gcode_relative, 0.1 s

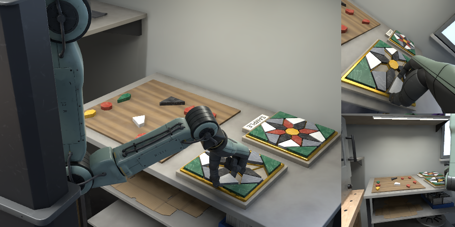R 390 -274 43, 0 0 -100, 92 -39 0, 32, tips 19 20 149, 20 89 150, 8 54 75, -13 52 67. Base. Camera -633 -633 821, 78 41 -47, 47 -88 1

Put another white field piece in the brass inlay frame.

G91 G1 X0.0 Y0.0 Z0.0 A0.0 B0.0 C0.0 S18.4
M100 (thumb) -0.5 -4.5 0.5
M100 (index) -0.5 4.5 0.5
